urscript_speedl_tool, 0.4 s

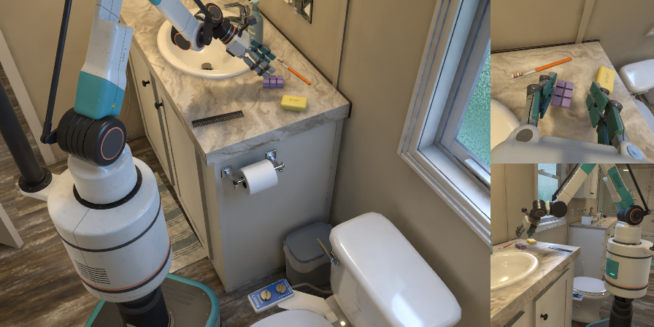R 46 1004 1419, 73 68 -4, -5 0 -100, 66. Camera 1604, -2 72 69, 100 3 0

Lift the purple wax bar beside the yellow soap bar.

speedl(in_tool([-0.010, -0.015, 0.054, -0.01, -0.09, 0.00]), a=5)
rq_move(115)
